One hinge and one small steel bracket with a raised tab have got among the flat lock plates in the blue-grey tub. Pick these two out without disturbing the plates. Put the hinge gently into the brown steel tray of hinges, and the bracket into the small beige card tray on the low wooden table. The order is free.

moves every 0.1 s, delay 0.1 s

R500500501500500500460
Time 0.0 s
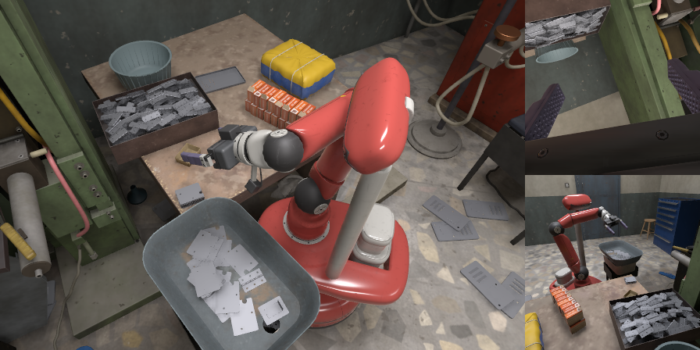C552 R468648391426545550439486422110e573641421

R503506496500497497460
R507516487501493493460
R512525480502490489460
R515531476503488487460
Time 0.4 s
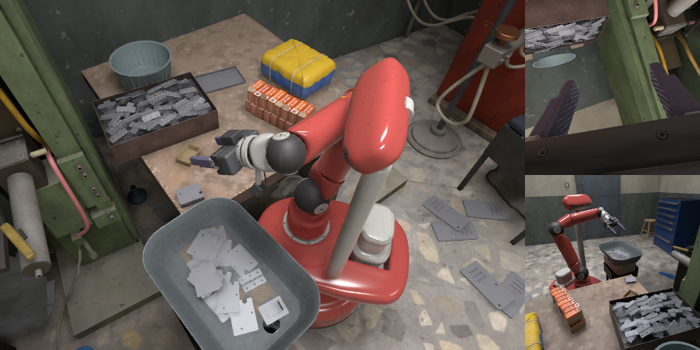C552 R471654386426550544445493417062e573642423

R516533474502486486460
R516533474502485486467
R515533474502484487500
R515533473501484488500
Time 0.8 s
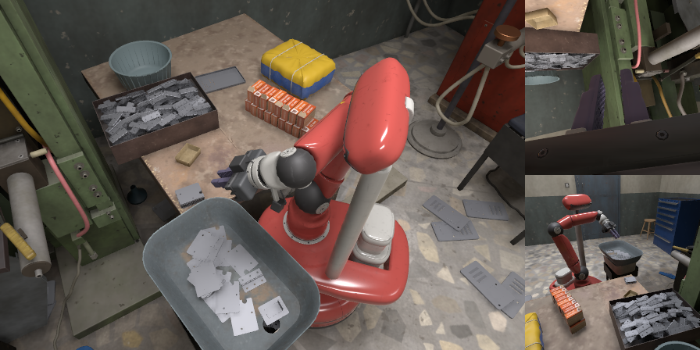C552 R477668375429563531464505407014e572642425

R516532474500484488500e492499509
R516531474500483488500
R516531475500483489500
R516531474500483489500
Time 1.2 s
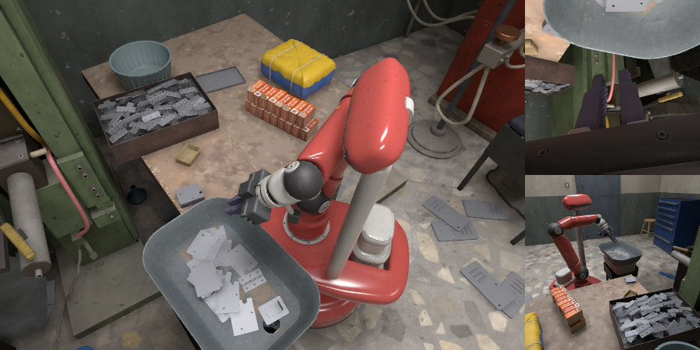C552 R484681364434574515488510401014e569641429

R516530475500482489500
R515530475499482490500
R515528476498482490500
R516528476498482490500
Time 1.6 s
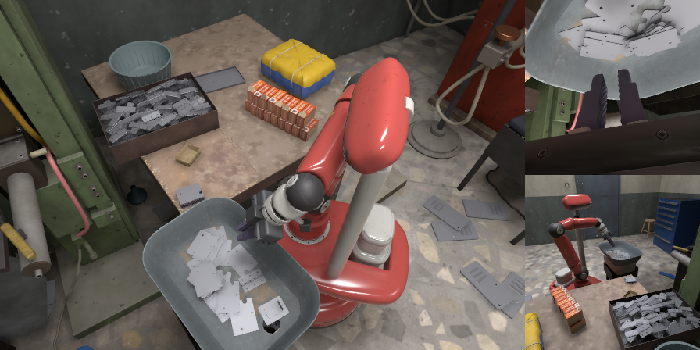C552 R491694353444583499515509402014e566641430

R516528476498482490500
R516527477498483490500
R514524479498484491500
R512520483498487492500
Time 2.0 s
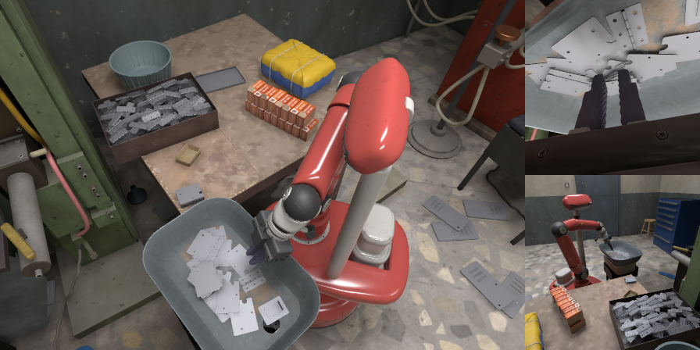C552 R497704344456589487537504407014e562640430

R509514489498491494500
R504506496499496497500
hold
hold
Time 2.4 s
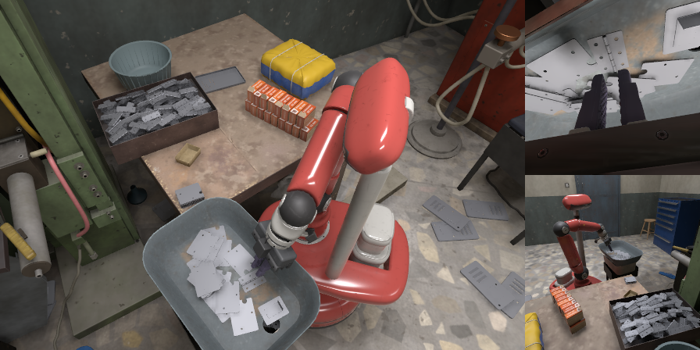C552 R500709340464591481547500412014e559639429

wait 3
R499499501
hold
R500499501
hold
hold
R498505500
R496513498501499501500
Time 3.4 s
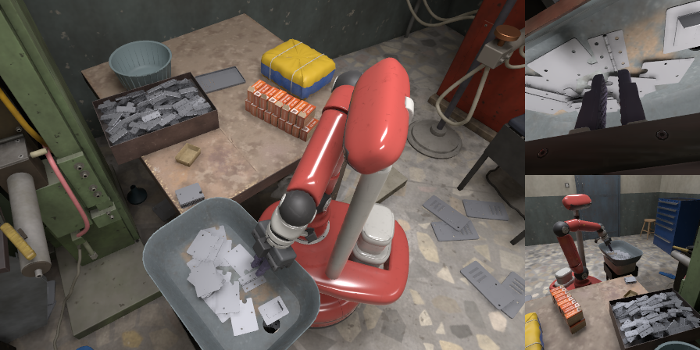C552 R500709340464591481547500412014e559639429

R494519497503498501500
R493520497503498501500
R493517497502499501500
R494514498
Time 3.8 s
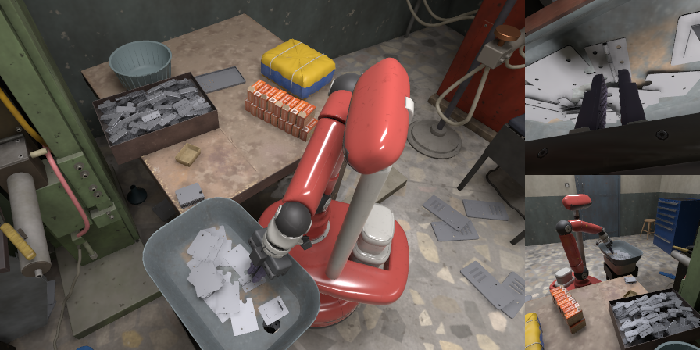C552 R497717339463591484549504413014e555638423

R496510499
R497507500
R498504500
hold
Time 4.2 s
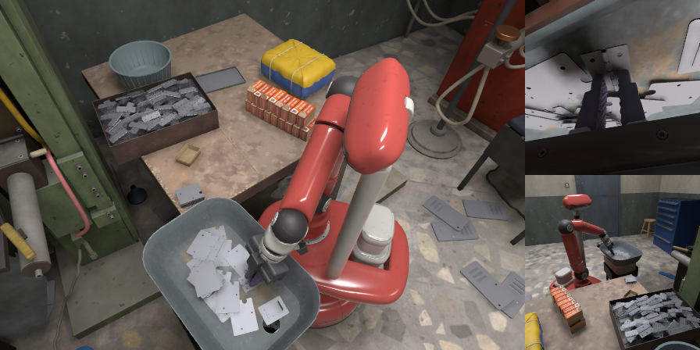C552 R495720338463591484549504413014e554637422

hold
R500501501500500500486
hold
hold
hold
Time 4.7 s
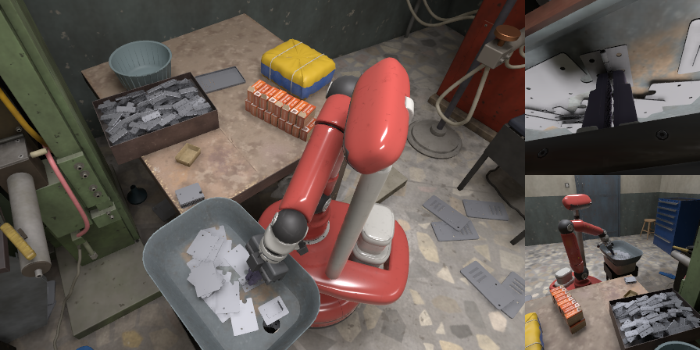C552 R495720338463591484549504413004e554637421

R500499501
R500490501
R499480500
R500472500e500501507
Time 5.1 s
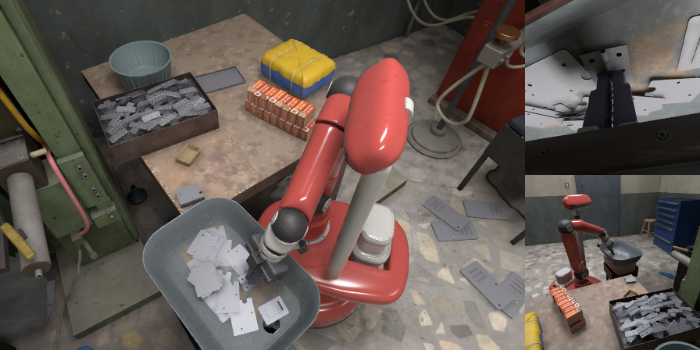C552 R495718338463591484549504413004e554637422

R500473501
R500483501
hold
R500499500
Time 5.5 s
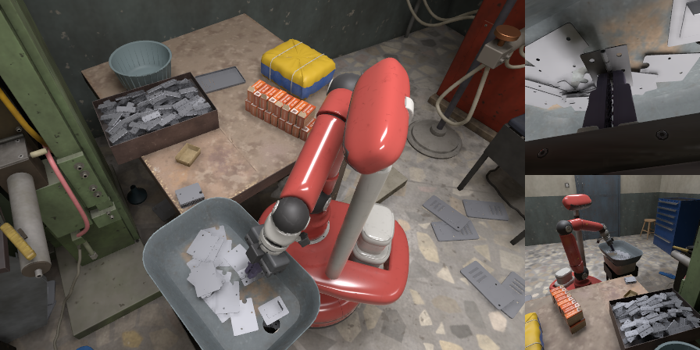C552 R495709338463591484548504413004e555638424

hold
R499497502
R496489509500501501500
R492481518500503501500
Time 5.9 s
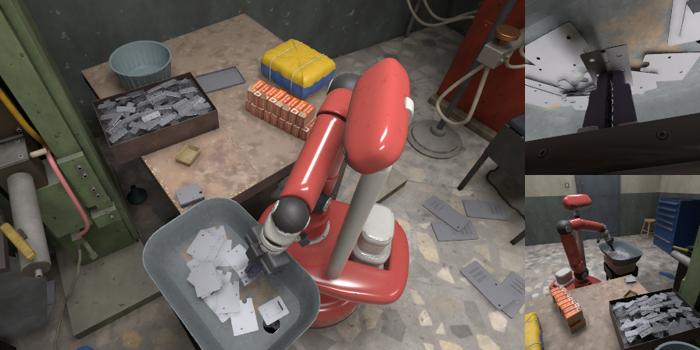C552 R495708339462591484548505412004e556638425

R487475530499505501500
R482474538499506501500
R480476545499506502500
R478482548500507501500
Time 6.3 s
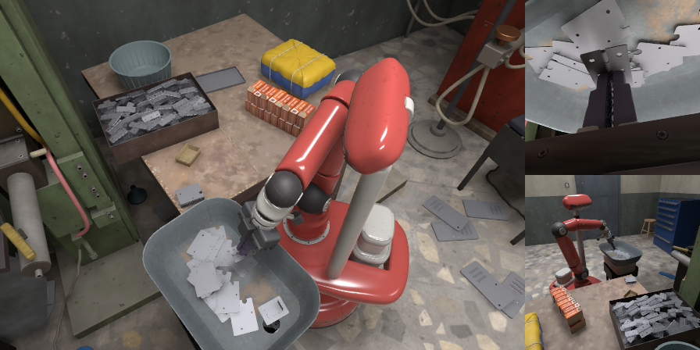C552 R488698354459590486541504409004e562641433

R477487551500507501500
R477490551500507501500e511507515
R477493552500506501500e509507515
R477495552500506500500
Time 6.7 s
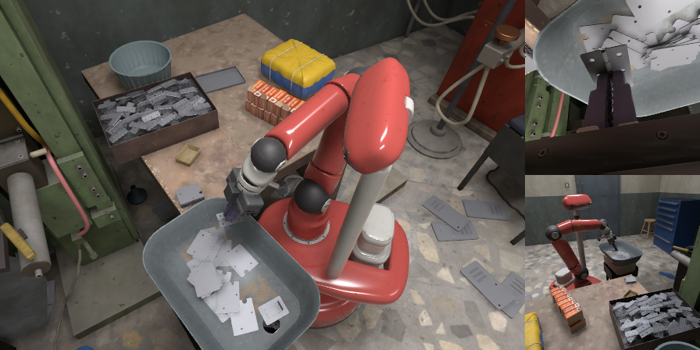C552 R478693375457590489533504406004e567644440

R477497552500507500500
R477498552500507501500
R477500552500507501500
R477501552500507501500e501501503
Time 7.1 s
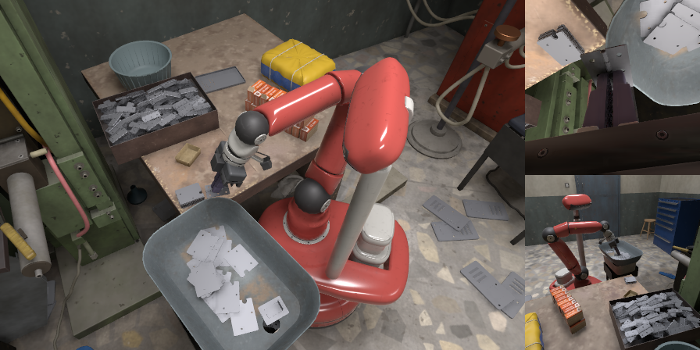C552 R469693396456590493523503403004e571645442

R477501552500507501500e498500503
R476501552500506501500e496499501
R476501552500506501500e494498498
R477502552501507501500e492497497
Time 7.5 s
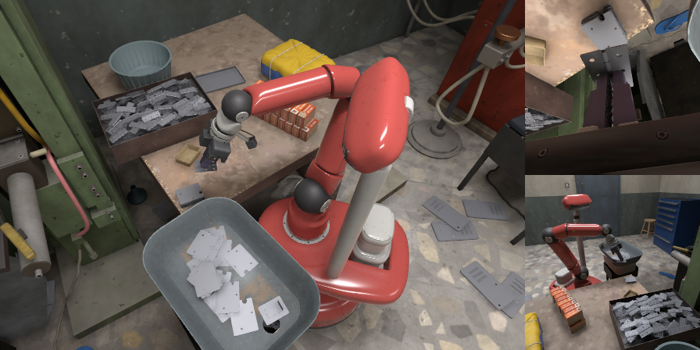C552 R459693418455589496515503401004e569645443

R477502552501507501500
R477502551500507501500
R477503551500507501500
R477503551500506501500
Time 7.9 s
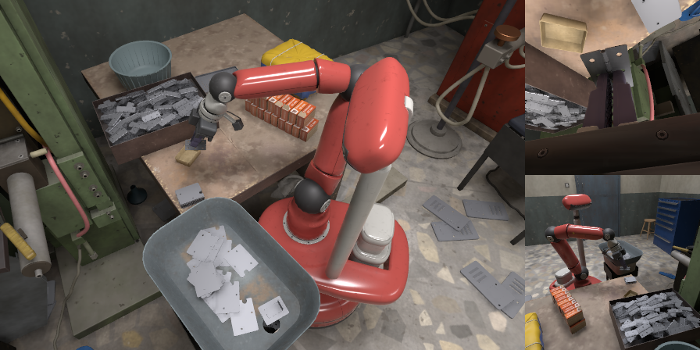C552 R449694439454589501505503400004e563643441

R477504551500506500500e474494496
R477504551500507499500e470494495
R479505549500507499500e466494494
R480505546500506498500e465497497
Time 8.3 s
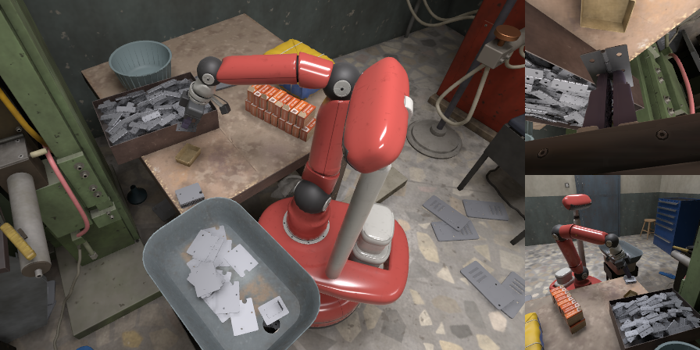C552 R441696458455589504497502400004e554641440

R482506541500505497500e468502508
R485507536500504497500
R488507529500504497500
R492507521500503497500
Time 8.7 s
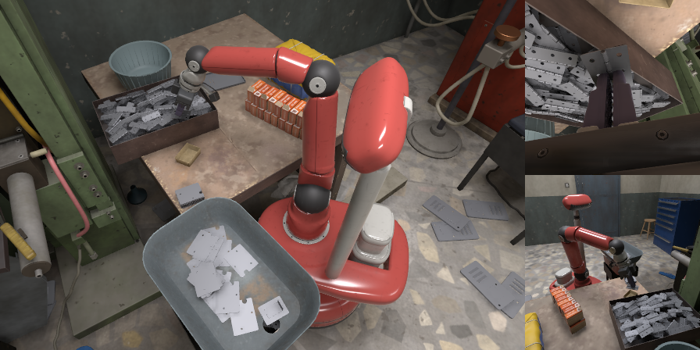C552 R433700476460591506490502401004e539643446

R496504511
hold
hold
hold
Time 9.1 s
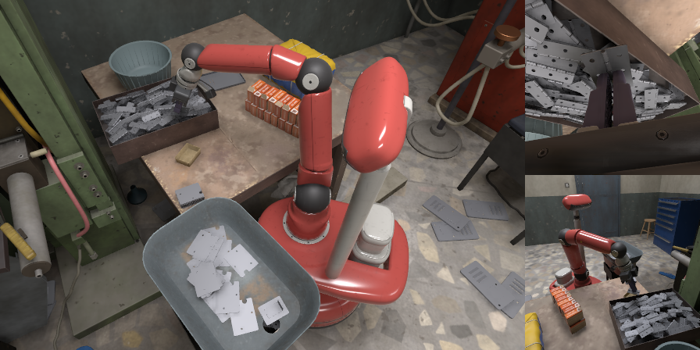C552 R432701479461592507488503401004e537644449

hold
hold
R501499499
R501499498
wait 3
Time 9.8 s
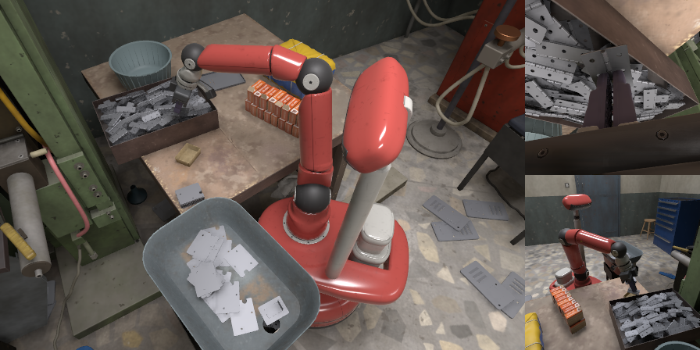C552 R432701478461592507488503401004e538644448

R500500511
R499501523499501501500
R498503532
R497503533499500501500
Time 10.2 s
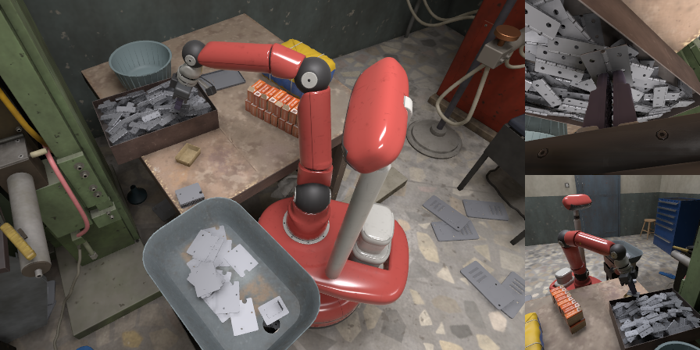C552 R431701486461592506488501401004e537647454

R497503532499500501500
R498503528499500501500
R499507521
R499512514500500501500
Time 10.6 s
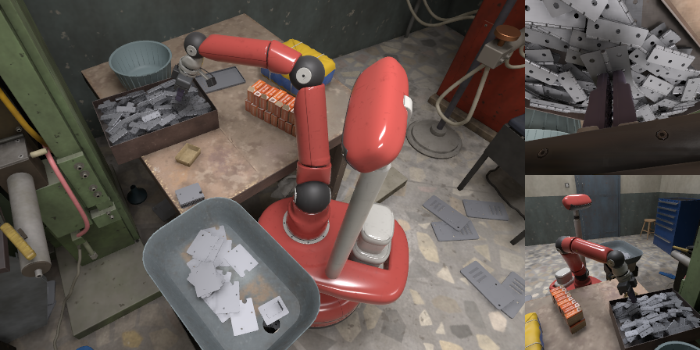C552 R430704498460592505488500401004e534652463

R500514507
R500512502
R501509499500500500500
R500506499500500500510
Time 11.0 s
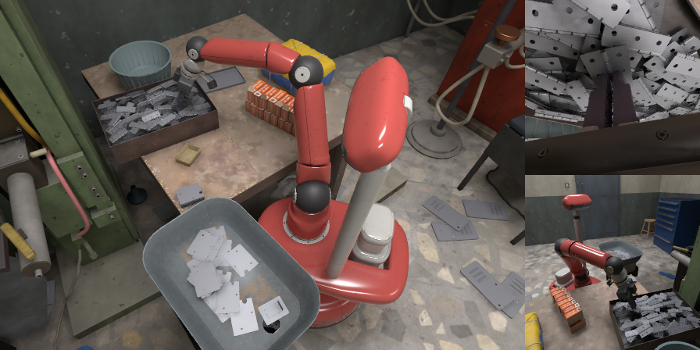C552 R430709500459591505488500401004e535653465

hold
hold
R501500499
hold
